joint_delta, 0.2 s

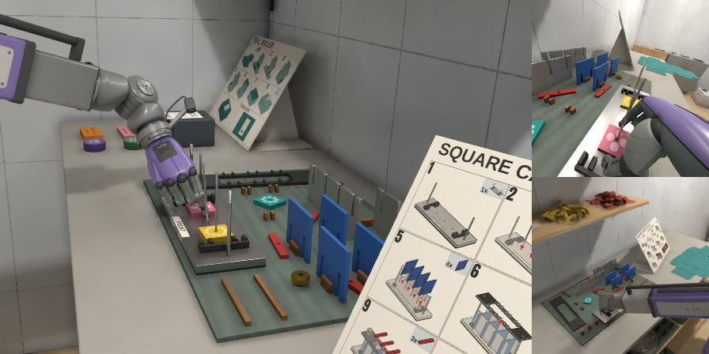R joints -17 72 97 -46 -74 136, 659 39 840, 41 -6 -91, -12 -99 1, 29, tips 16 12 122, 15 78 123, 7 33 71, -8 28 65, -18 31 57. Torso joints 690. Base. Camera 311 -895 1229, 43 84 -32, 90 -44 4

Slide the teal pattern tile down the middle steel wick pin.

R500500500500500500503t499500500i500504500m500501510r500501504l501499507 B500500500
